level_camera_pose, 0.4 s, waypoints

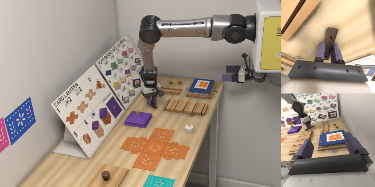R 404 986 2005, -93 6 36, 36 0 93, 94. L -7 1101 1935, 0 100 0, -93 0 -35, 21. Base. Camera 1937, -3 47 88, 100 6 0
R601747751407506536536500593094 L498775734500600500407500465021 B500500500

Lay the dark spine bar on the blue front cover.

L510767738500600500413500450000
